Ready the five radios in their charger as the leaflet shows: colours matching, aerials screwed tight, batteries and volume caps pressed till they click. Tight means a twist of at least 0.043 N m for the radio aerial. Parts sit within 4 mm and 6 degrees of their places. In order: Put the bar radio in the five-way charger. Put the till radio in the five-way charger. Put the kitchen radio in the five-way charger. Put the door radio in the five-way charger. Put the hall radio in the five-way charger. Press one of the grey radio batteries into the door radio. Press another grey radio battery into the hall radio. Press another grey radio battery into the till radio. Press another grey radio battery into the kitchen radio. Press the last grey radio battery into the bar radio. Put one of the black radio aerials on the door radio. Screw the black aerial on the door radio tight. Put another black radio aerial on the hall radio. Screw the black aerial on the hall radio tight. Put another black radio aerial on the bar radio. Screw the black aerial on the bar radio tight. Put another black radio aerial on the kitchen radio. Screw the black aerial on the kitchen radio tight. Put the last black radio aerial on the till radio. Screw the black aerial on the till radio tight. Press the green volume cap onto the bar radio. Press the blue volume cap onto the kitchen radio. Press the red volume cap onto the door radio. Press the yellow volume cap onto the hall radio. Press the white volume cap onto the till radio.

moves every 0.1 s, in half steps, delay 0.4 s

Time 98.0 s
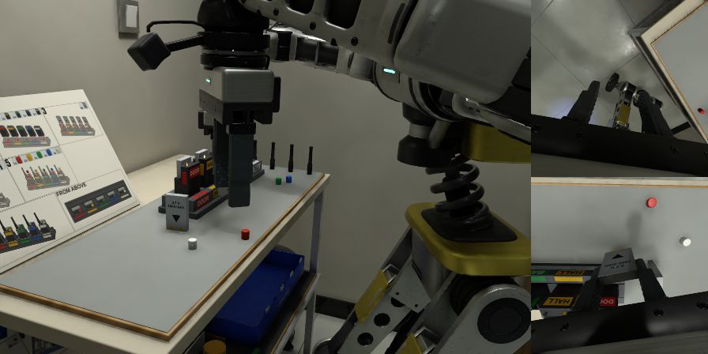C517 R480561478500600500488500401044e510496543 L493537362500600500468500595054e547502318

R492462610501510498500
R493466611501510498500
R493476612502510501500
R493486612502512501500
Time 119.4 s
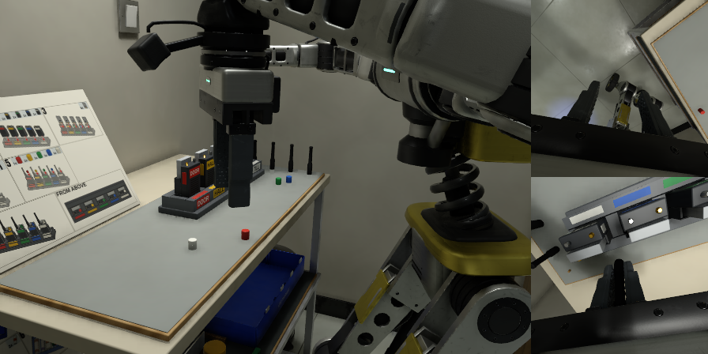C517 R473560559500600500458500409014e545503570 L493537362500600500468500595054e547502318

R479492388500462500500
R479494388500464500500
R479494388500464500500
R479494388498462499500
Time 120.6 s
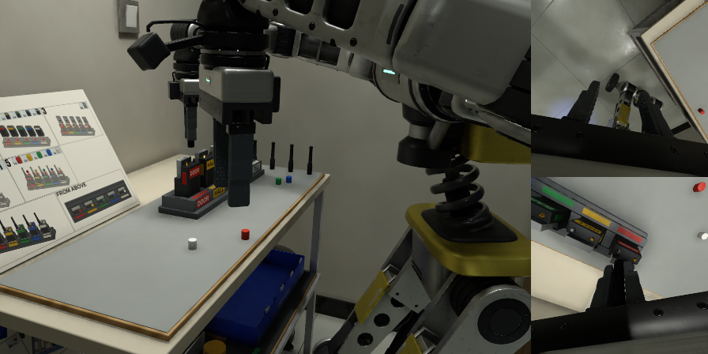C517 R461550491500600500536500407014e510494543 L493537362500600500468500595054e547502318

R500500500
R500502500
R500508500
R500514500
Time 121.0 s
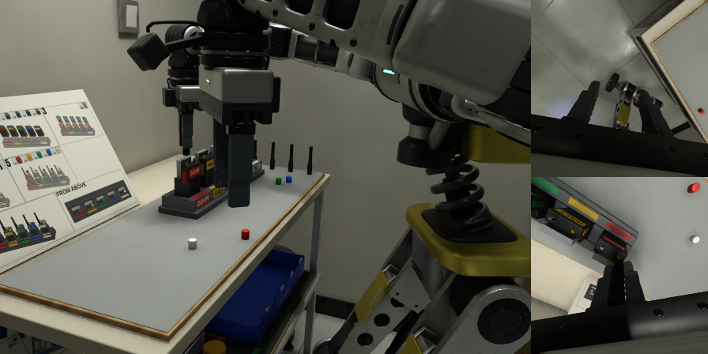C517 R460553486500600500541500409014e508495539 L493537362500600500468500595054e547502318

R500518500
R500518500
R500516500
R499514502
R499510502
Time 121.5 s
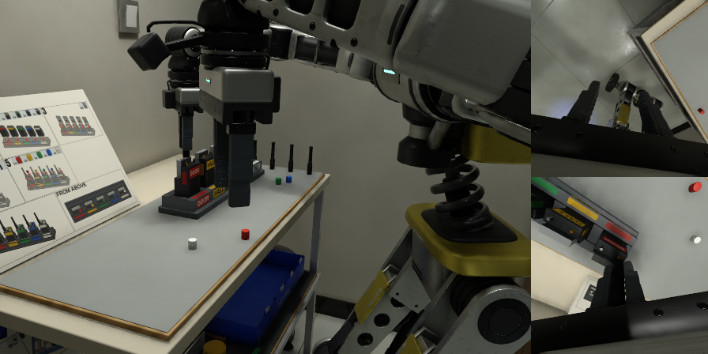C517 R460554486500600500541500409014e508496539 L493537362500600500468500595054e547502318

R499510502
hold
R500506500
hold
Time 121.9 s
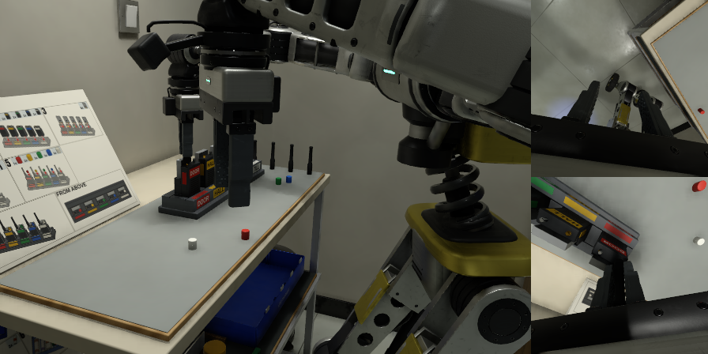C517 R460558486500600500541500409014e507498539 L493537362500600500468500595054e547502318

hold
R500506500500548500500
R500506500500596500500
R500506500500614500500
R500506500498614499500e502492501
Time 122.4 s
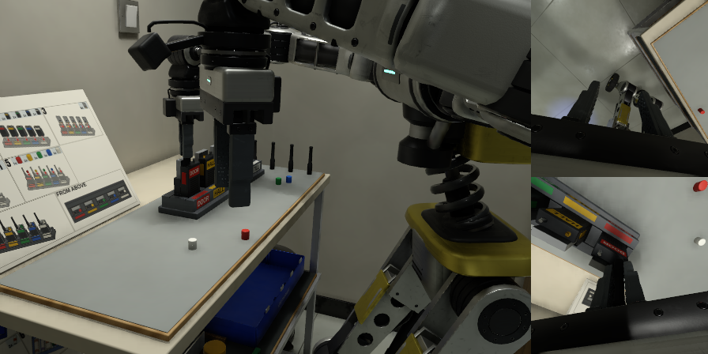C517 R460558486500600500541500409014e507498539 L493537362500600500468500595054e547502318

R500506500498616499500
R500506500500616500500
R500506500500616500500
R500506500500616500500
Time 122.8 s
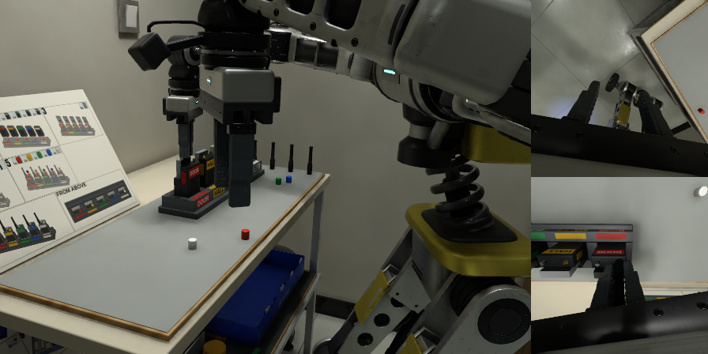C517 R460558486500600500477500403014e507498539 L493537362500600500468500595054e547502318

R500506500498616499500e501490498
R500506500498616499500
R500506500500616500500
R501506498500616500500
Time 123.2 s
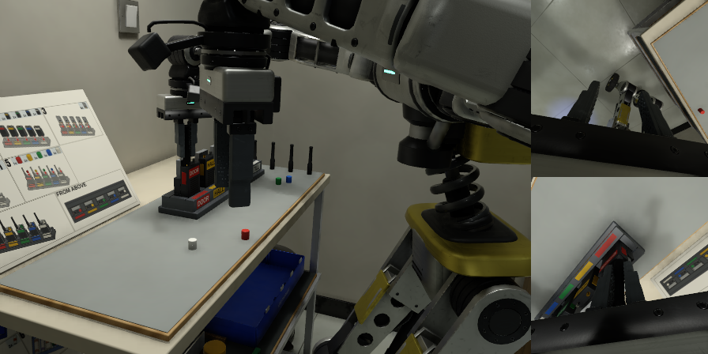C517 R460558486500600500412500453014e508496539 L493537362500600500468500595054e547502318

R500506500500616500500
R500504500500616500500
R500504500500618500500e500488496
R501504498500618500500
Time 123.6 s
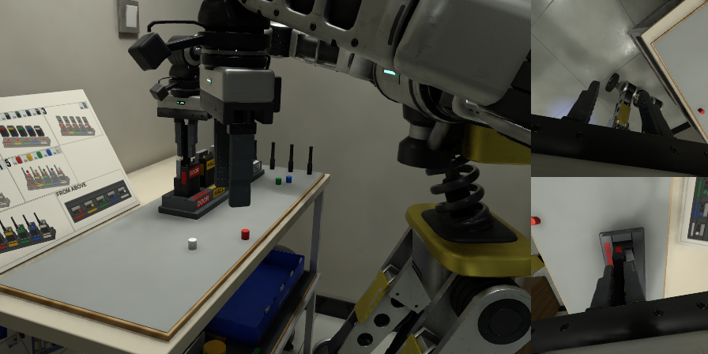C517 R460558486500600500406500535014e508494539 L493537362500600500468500595054e547503318

R501504498500616500500
R498504499500616500500
R498504499498616499500e498488493
R498504499500616500500
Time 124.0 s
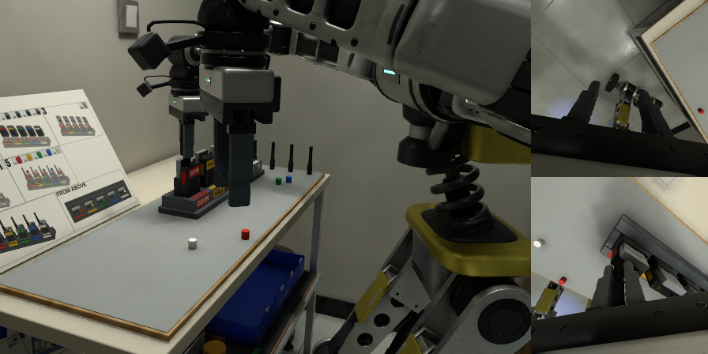C517 R460558486500600500466500594014e508492539 L493537362500600500468500595054e547502318

R500504500500616500500
R500504500500616500500
R498504499500616500500
R498504499500616500500
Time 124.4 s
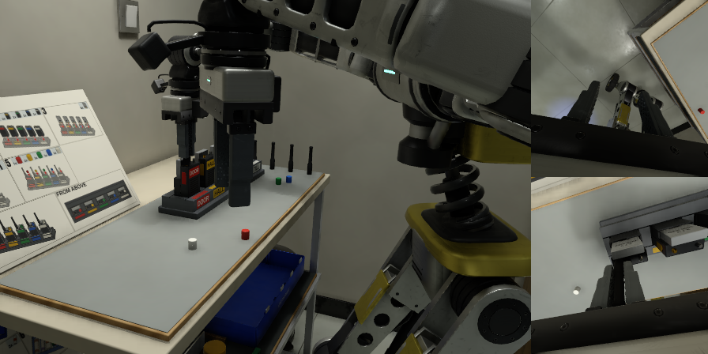C517 R460558486500600500548500588014e508490538 L493537362500600500468500595054e547502318

R498504499500616500500e501484492
R498504499500610500500
R500504500500570500500
hold
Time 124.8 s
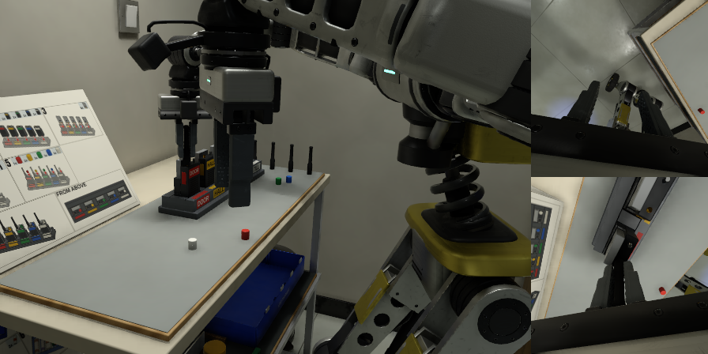C517 R460558486500600500598500522014e508488537 L493537362500600500468500595054e547502318

hold
R500504500500502500500
hold
hold
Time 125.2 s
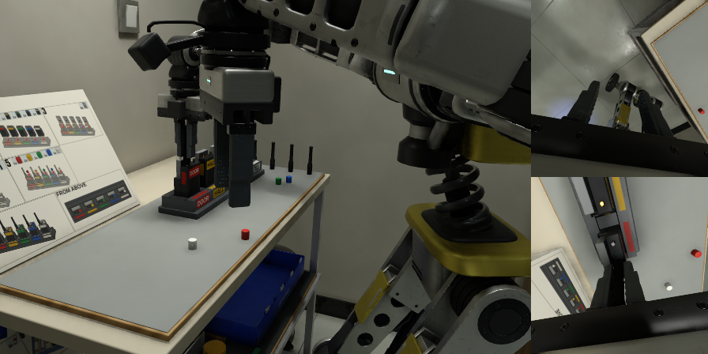C517 R460558486500600500592500461014e508485536 L493537362500600500468500595054e547502318

R500500500
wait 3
R500500500500500500510
hold
hold
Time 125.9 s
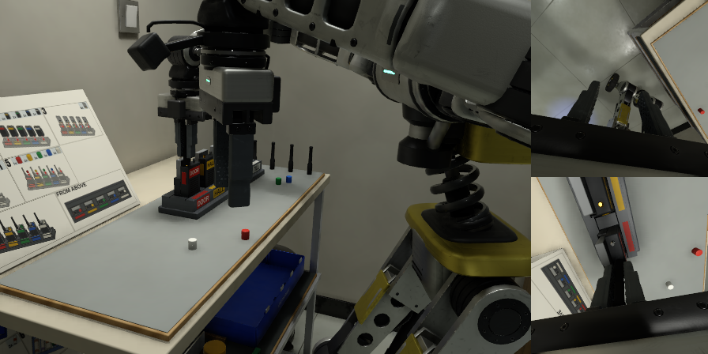C517 R460558486500600500592500460014e508485536 L493537362500600500468500595054e547502318

hold
R500500500500496500500
R500502500500460500500
R500504500500414500500
R500502500500388500500
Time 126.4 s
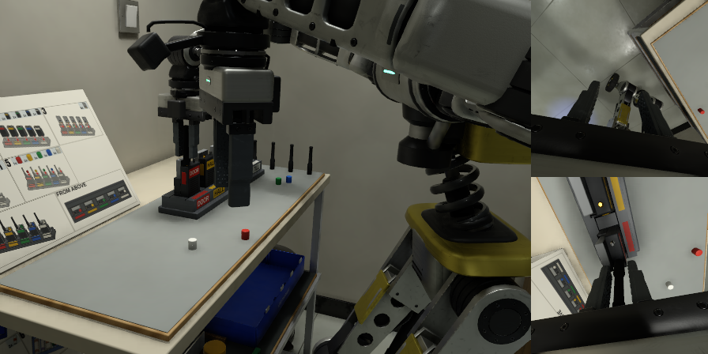C517 R460558486500600500592500460024e508485536 L493537362500600500468500595054e547502318

R500500500500380500500
R500500500500380500500
R500500500500380500500
R501500503500380500500e500506504
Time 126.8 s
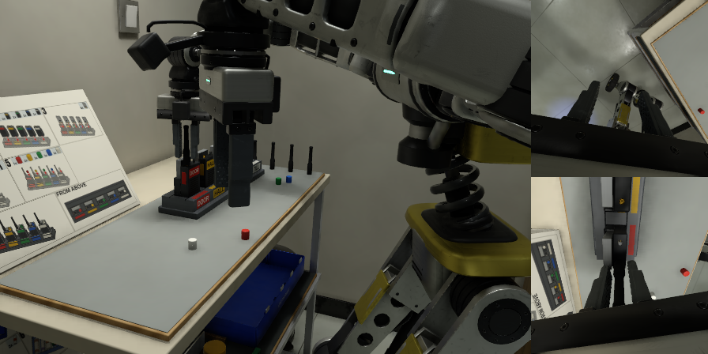C517 R460559486500600500600500501024e508487536 L493537362500600500468500595054e547502318

R499500502500380500500
R500500500500380500500
R500502500500380500500
R499500502500380500500
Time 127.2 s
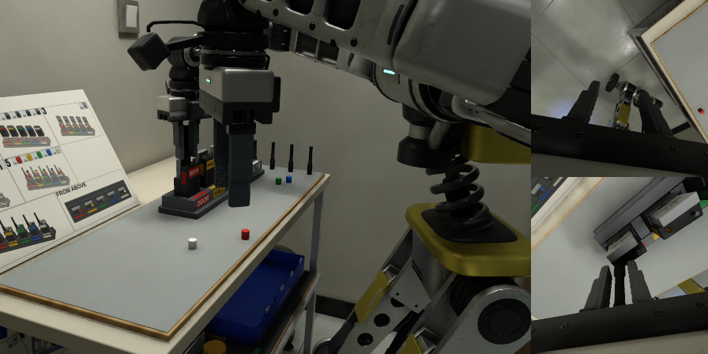C517 R460559486500600500562500578024e508490538 L493537362500600500468500595054e547502318

R500500500500380500500
R500500500500380500500e501504503
R498500499500380500500
R498498499500380500500
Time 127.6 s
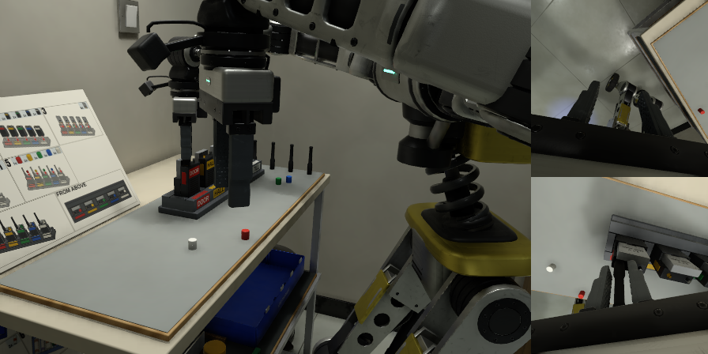C517 R460559486500600500478500598024e508492538 L493537362500600500468500595054e547502318

R500500500500380500500
R500500500500380500500
R500500500500380500500e501504503
R498500499500380500500
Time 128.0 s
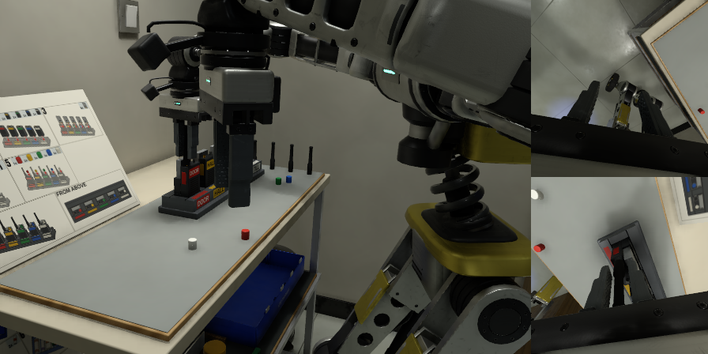C517 R460559486500600500410500544024e508494539 L493537362500600500468500595054e547502318

R500500500500380500500
R500500500500380500500
R500500500500380500500
R500500500500380500500e500500500
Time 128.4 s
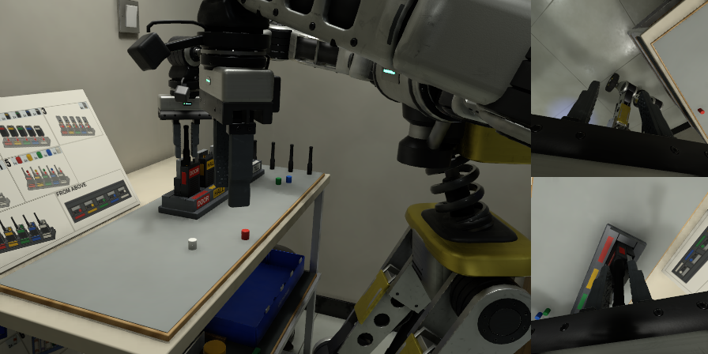C517 R460558486500600500409500458024e508496539 L493537362500600500468500595054e547502318

R500500500500380500500
R501500498500380500500
R501500498500382500486
R500500500500420500500
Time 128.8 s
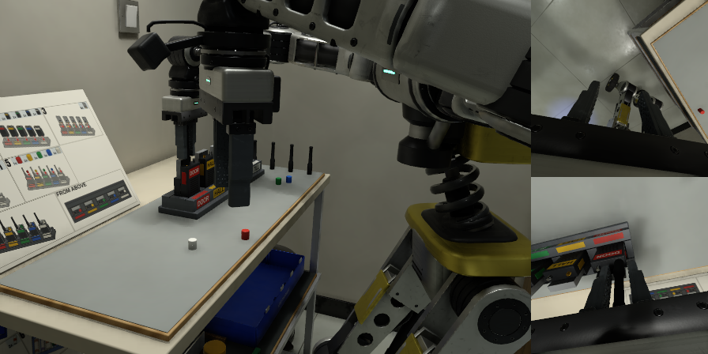C517 R460558486500600500476500403024e508498540 L493537362500600500468500595054e547502318

R500500500502468501500
hold
R500500500500502500500
R499500502500540500495
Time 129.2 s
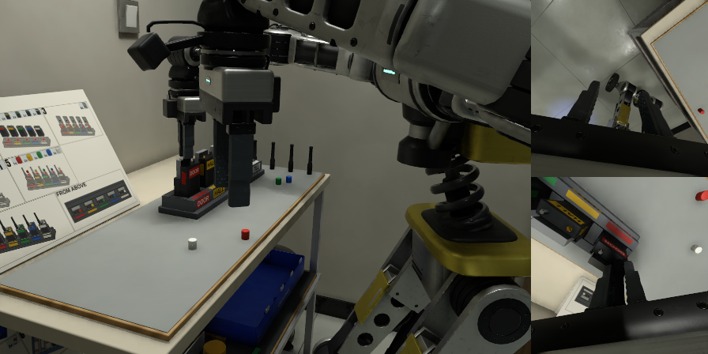C517 R460558486500600499557499418014e507499540 L493537362500600500468500595054e547502318

R499500502500588500500
R500500500500614500500e501488498
R500500500500620500500
R500500500500620500500
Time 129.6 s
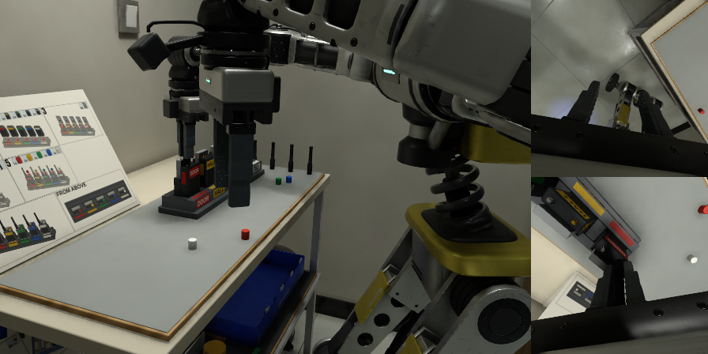C517 R460558486500600500553500415014e507499540 L493537362500600500468500595054e547502318

R500500500500620500500
R500500500500620500500
R500500500498620499500e501488498
R500500500498620499500
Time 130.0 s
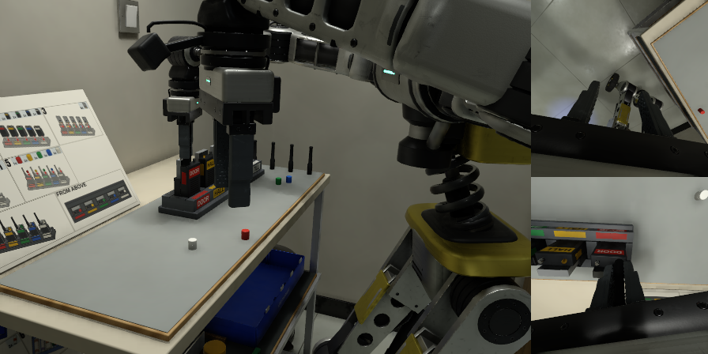C517 R460558486500600500481500402014e508497540 L493537362500600500468500595054e547503318

R500500500500620500500
R500500500500620500500
R500500500500620500500
R500500500500620500500
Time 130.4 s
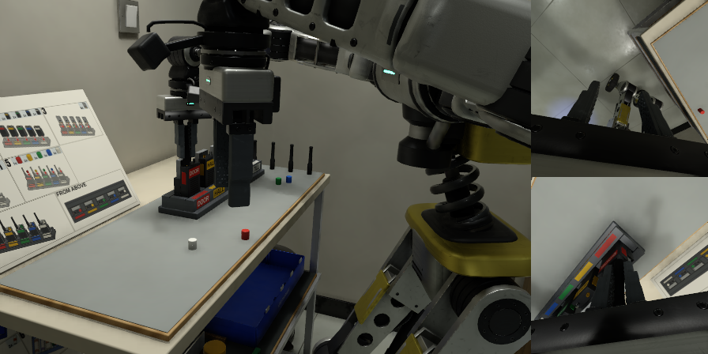C517 R460558486500600500411500453014e508496539 L493537362500600500468500595054e547502318

R501500498500620500500e503486499
R501500498499620502500
R501500498499620502500
R500500500500620500500
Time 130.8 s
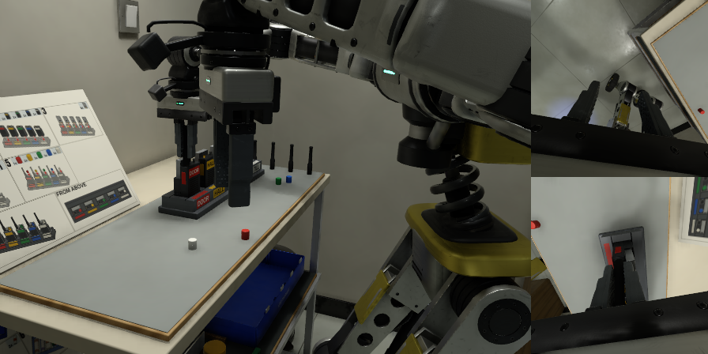C517 R460558486500600500408500540014e508495539 L493537362500600500468500595054e547502318

R500500500500620500500
R500500500500620500500e501486496
R500500500500620500500
R498500499500620500500
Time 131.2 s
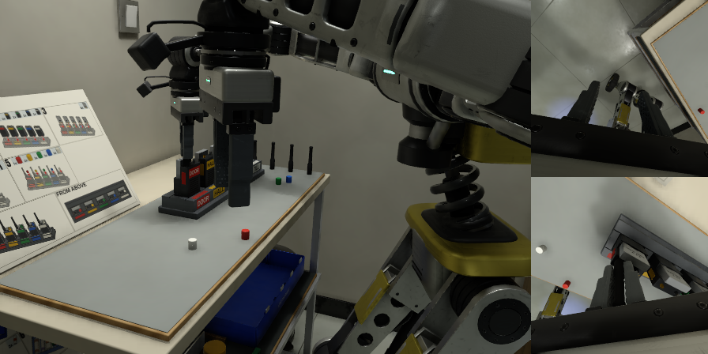C517 R460559486500600500473500596014e508493539 L493537362500600500468500595054e547502318

R498502499500620500500
R500500500500620500500e502484494
R500500500500620500500
R500502500500620500500
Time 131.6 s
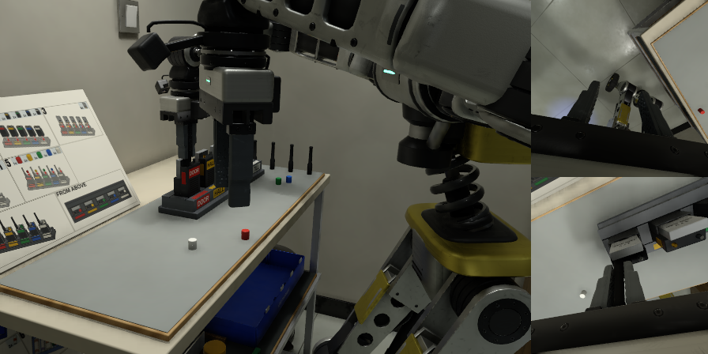C517 R460559486500600500558500582014e508490538 L493537362500600500468500595054e547502318

R498502499500616500500
R500500500500580500500
R500500500500534500500
hold
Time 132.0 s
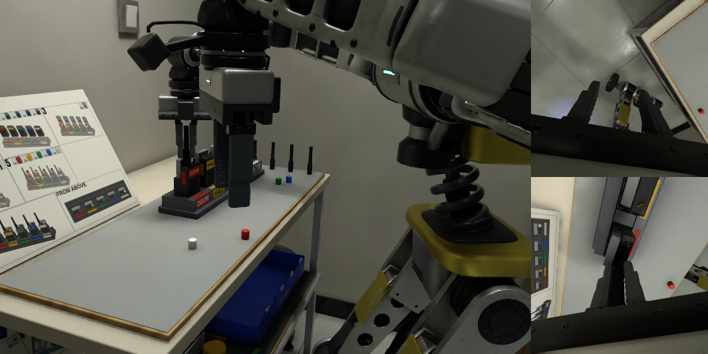C517 R460559486500600500600500506014e508488537 L493537362500600500468500595054e547503318

hold
R500500500500500500510
R500500500500500500509
hold
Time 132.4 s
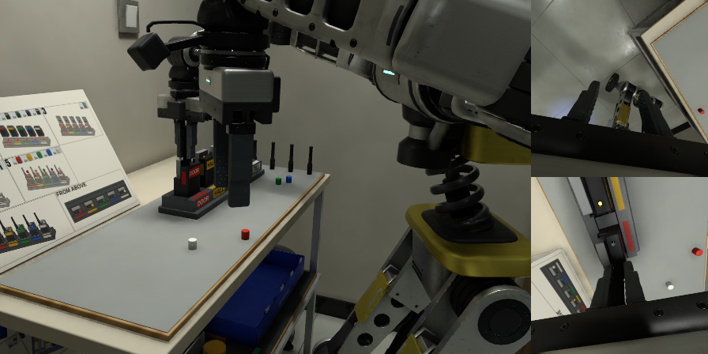C517 R460559485500600500592500460014e508486536 L493537362500600500468500595054e547503318

hold
R500500500500496500500
R500500500500460500500
R500500500500414500500
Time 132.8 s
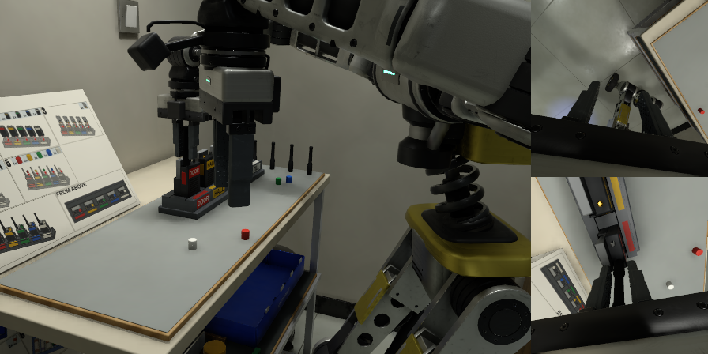C517 R460559485500600500592500460023e508486536 L493537362500600500468500595054e547503318

R501500503500386500500e500510506
R501500503500380500500
R500500500500380500500
R500500500500380500500
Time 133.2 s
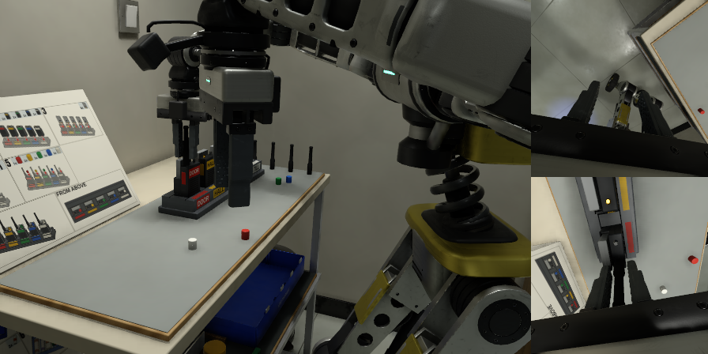C517 R460559485500600500599500490023e508487536 L493537362500600500468500595054e547503318

R500500500500380500500
R500500500499380502500e500508504
R500500500500380500500
R499500502500380500500
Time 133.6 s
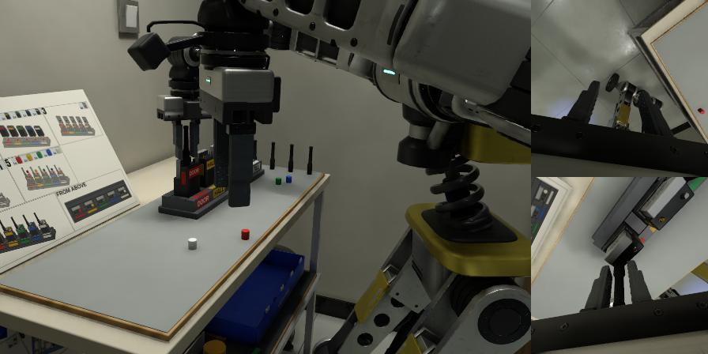C517 R460559486500600500578500563023e508489537 L493537362500600500468500595054e547502318

R499500502500380500500
R499500502500380500500e501504503
R500500500500380500500
R499500497499380502500
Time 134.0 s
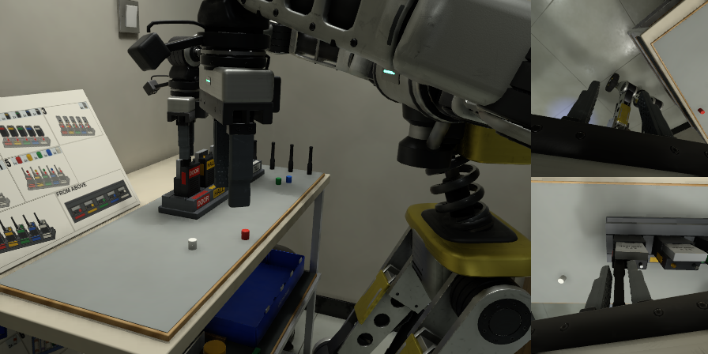C517 R460559486500600500500500600023e508492538 L493537362500600500468500595054e547503318

R500500500500380500500
R500500500500380500500
R500500500500380500500e498504499
R500500500500380500500
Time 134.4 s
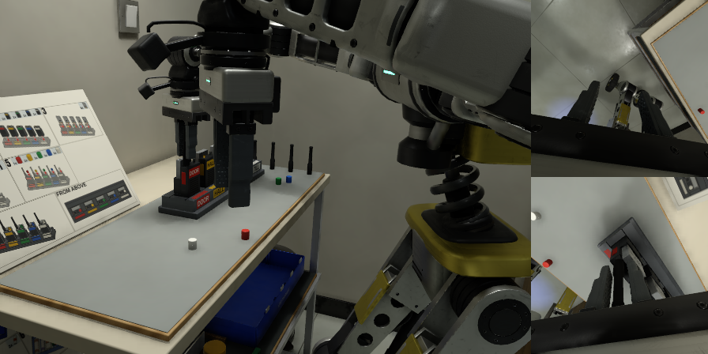C517 R460559486500600500416500554023e508494539 L493537362500600500468500595054e547503318

R498498499500380500500
R498500499500380500500
R500502500500380500500
R500500500500380500500e500502500
